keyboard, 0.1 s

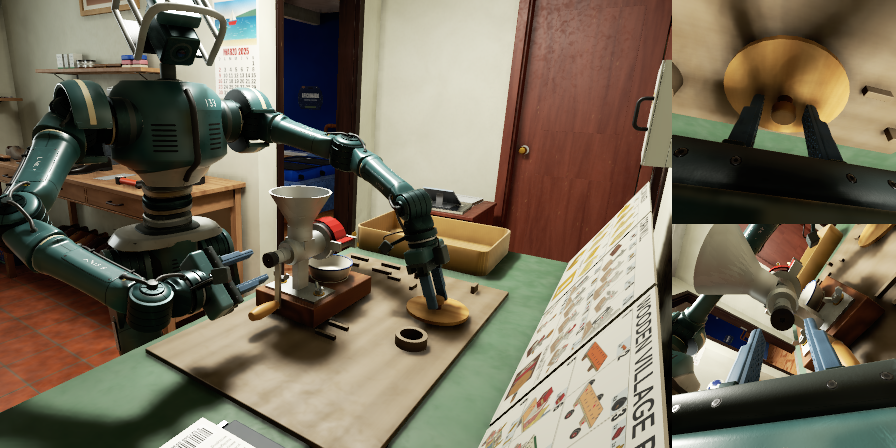R -144 303 775, 59 0 81, 57 71 -41, 44. L 228 406 882, 28 94 -20, 57 1 82, 43. Base. Camera 450, 1 27 96, 100 -3 0

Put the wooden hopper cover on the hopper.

L> x9
